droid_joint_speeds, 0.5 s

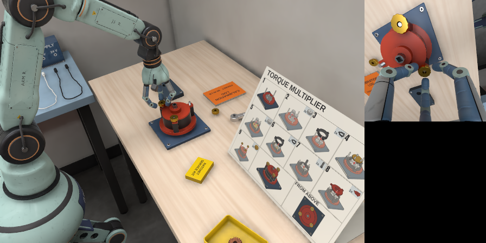R joints -8 11 110 -2 50 -117, 416 57 103, 1 0 -100, -59 81 -1, 34, tips 0 -25 146, 22 12 146, -22 13 147. Torso joints 228. Base. Camera 122 -908 791, 27 74 -62, 89 -44 -14

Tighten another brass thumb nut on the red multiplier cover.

[0.01, 0.01, 0.00, 0.01, -0.02, -1.60, 0.82, 0.000, 0.007, 0.000, -0.008, -0.004, -0.001, 0.006, -0.004, 0.000, 0.000, 0.000, 0.000, 0.000]
